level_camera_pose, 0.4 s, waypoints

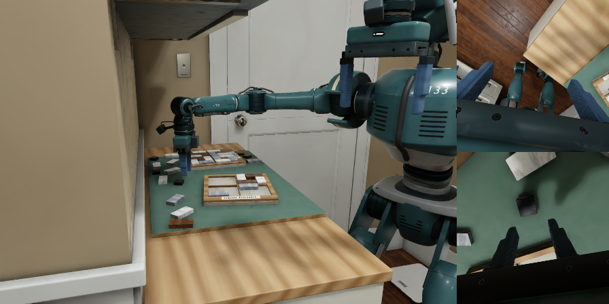R -142 335 1054, 1 100 -1, 12 0 99, 45. L 247 62 552, 0 100 0, -64 0 77, 110. Base. Camera 398, 0 25 97, 100 1 0
R464584514501600499512500599045 L562516388500600500436500577110 B500500500

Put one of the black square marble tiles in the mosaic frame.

R458587513500600500514500599045
